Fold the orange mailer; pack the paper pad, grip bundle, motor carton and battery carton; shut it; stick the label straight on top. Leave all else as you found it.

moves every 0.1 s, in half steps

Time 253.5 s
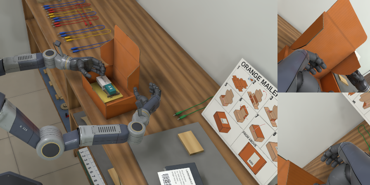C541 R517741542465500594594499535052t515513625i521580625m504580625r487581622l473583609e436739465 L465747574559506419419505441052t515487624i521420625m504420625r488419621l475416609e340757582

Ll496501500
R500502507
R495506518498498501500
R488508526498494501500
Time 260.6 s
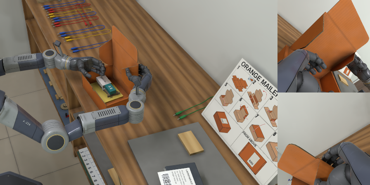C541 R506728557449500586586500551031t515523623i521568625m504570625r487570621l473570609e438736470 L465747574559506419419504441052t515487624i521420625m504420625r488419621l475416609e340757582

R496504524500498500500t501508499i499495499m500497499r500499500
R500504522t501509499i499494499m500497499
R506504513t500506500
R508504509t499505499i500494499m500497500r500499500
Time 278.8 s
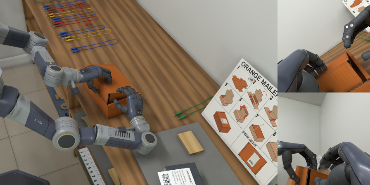C541 R491747533437527573527419552029t516525624i521570625m504570625r488570622l473573609e447735471 L475750555545585527427552456047t513487625i521425625m504425625r488428622l472428609e397730599

R504450436t499498500e489512457 Lt500495499
R499440432 Lt500493499i500502500
R496442438 Lt500492499i500503500
R494466466 Lt500491499i500504499m500504499l500502500
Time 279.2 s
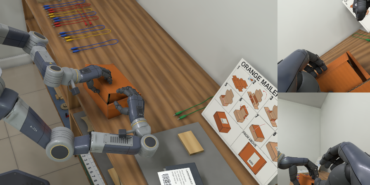C541 R492735520438527573526419552030t515524624i521570625m504570625r488570622l473573609e444738463 L475750555545585527427552456046t513487624i521426626m504425625r488428622l472428609e397730599

Lt499493500m500504500
L498500501t500494500i500503500m500503500
Lt500495500i500502500
R500496496498502501500 L496500500498500504500t500496499i500501500
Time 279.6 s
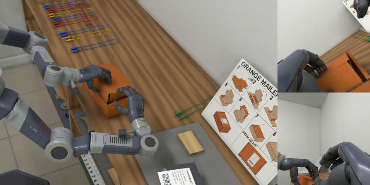C541 R491735519437527573527419552031t515524624i521570625m504570625r488570622l473573609e444738462 L475750555545585527427552456046t513487624i521426625m504425625r488428622l472430609e397730599

R502490484489512505500 L492500498491500515500t501496500
R504486473479520509500 L485502495483500525500t501498500m500502500
R504484469475524509500 L481502493482500531500t502500501
R504484469475524509500 L480506491483500532500t501499500i500499500m500501499r500496500l500492500
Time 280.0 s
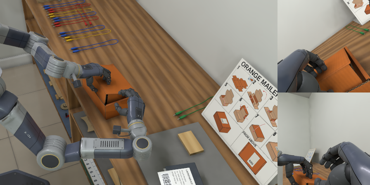C541 R493732514447535577540430559031t515524624i521570625m504570625r488570622l473573609e438743457 L473749554529594518419534452046t514484625i521425625m504422626r488427622l472430609e398730599

R507484470476524511500 L485510495480500532500r500495499
R508484469476524511500 L492514498478500533500m500504499l500493500e509492496
R507484470475522509500 L493518500479500535500m500507500r500498499e512490497
R508484471475522509500 L492526498479500537500i500504500m500509500r500500501
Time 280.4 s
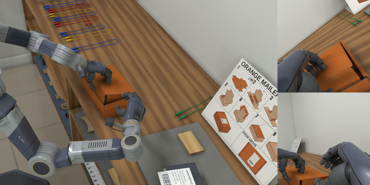C541 R495729507457546578555445563031t515524624i521570625m504570625r488570622l473573609e432746452 L472748553510599505415511449049t515483624i521420625m504417625r488422621l472422609e400727598

R508484471476522511500 L489536498478500540500m500511500r500501501
R506484472476524511500 L494530499480500532500m500509500
R503482472475524509500e493494474 L494520499484500522500m500505500
R502480470477522508500 L494518499489500516500m500498500
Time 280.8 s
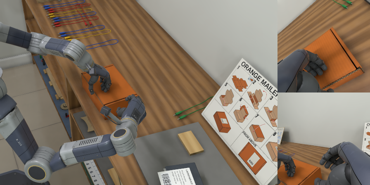C541 R497727500467557575570462560031t515524624i521570625m504570625r488570622l473573609e430746447 L470754553488599492415486449041t515483624i521424625m504429625r488423622l472422609e401728596

R504482469477522508500 L494512499m500496500
R508486471475522506500 L494506499
R510490472478520495500 L494486499
R510492472482518483500 L493466504501502502500m500499500
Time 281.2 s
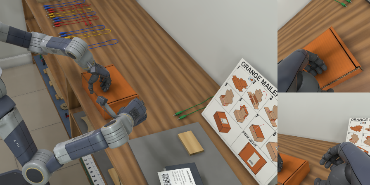C541 R500725493479569569580471553031t515524624i521570625m504570625r488570622l473573609e430745443 L470753552485599491415483450043t515483624i521424625m504424625r488423622l472422609e402727595

R510494472482516476500 L486452523503506493500
R509494473483516473500 L473452543504510488500i500499500e477494541
R507494474483516473500 L463460564507514481500e452504559
R509496473481516474500 L457466580510518479500e429514567
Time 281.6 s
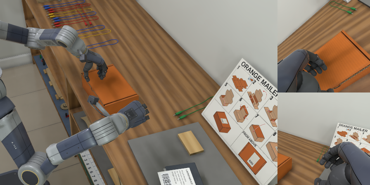C541 R504724486502580560579462548031t515524624i521570625m504570625r488570622l473573609e427746442 L464743563496600497410495457044t515483624i521424625m504424625r488423622l472422609e397726604

R512498474481516474500 L454468587509520477500e414520562
R512498474483514473500 L451468586511518476500e403524556
R509498473483514473500 L451470586511518476500e393524545
R510498472483516473500 L458472575509518480500e402520532
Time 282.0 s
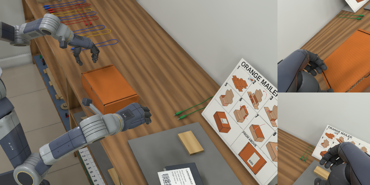C541 R507724480525585547576453544031t515524624i521570625m504570625r488570622l473573609e423748442 L455737583514599504406514470044t515483624i521424625m504424625r488423622l472422609e376731616

R510498472483516473500 L475484542505510490500
R512500474484516475500 L493496512502502496500
R515502471484516475500
R512502474485514476500
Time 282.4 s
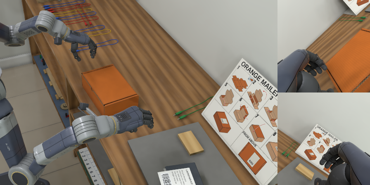C541 R511724473546583533572444542031t515524624i521570625m504570625r488570622l473573609e418752444 L454735586517598505405518473044t515483624i521424625m504424625r488423622l472422609e369733618

R503500486491508487500
L496498500
hold
R498498501
B499500498
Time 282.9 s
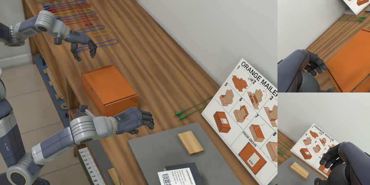C541 R512724472549582529570443542031t515524624i521570625m504570625r488570622l473573609e416753446 L453735586517598505405518473044t515483624i521424625m504424625r488423622l472422609e369732618

B493498486
B485496468
B477494453
B473493446
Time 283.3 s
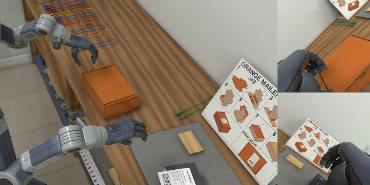C541 R504724455551582525574443536031t515524624i521570625m504570625r488570622l473573609e406753437 L455736574517598503403517481044t515483624i521424625m504424625r488423622l472422609e373733612

B474493448
B479494458
B488496474
hold
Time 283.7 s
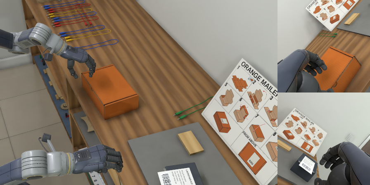C541 R488724429555582519577442526031t515524624i521570625m504570625r488570622l473573609e389753424 L454735553518598502402518494044t515483624i521424625m504424625r488423622l472422609e379732603

hold
hold
hold
hold
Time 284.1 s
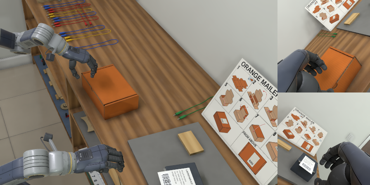C541 R489724431554582518578443526031t515524624i521570625m504570625r488570622l473573609e390753424 L456736554517598501402517494044t515483624i521424625m504424625r488423622l472422609e379732603

hold
hold
hold
hold
